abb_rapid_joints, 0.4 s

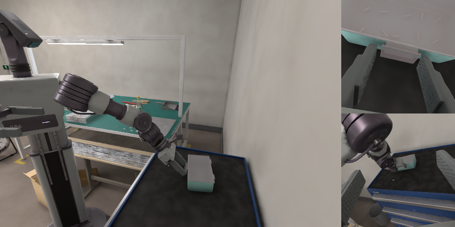R joints 60 29 -29 139 -58 -19 -70, 432 66 329, 32 94 -7, 94 -33 -12, 104. L joints 105 -6 123 109 24 -25 52, 517 553 40, 38 55 -74, 83 -57 0, 57. Torso joints 781. Camera 996 208 522, -81 46 -36, 48 88 2
T_ROB_R: MoveAbsJ [60.0,28.6,-29.3,139.5,-58.0,-18.5,-69.6], vmax, fine, tool0;
T_ROB_R: g_MoveTo 104.0;
T_ROB_L: MoveAbsJ [104.6,-6.1,122.9,108.6,23.9,-24.5,52.1], vmax, fine, tool0;
T_ROB_L: g_MoveTo 56.9;
Set_torso [781.3];

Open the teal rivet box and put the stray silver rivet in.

T_ROB_L: MoveAbsJ [100.3,-10.3,123.8,111.5,14.5,-32.2,61.1], vmax, fine, tool0;
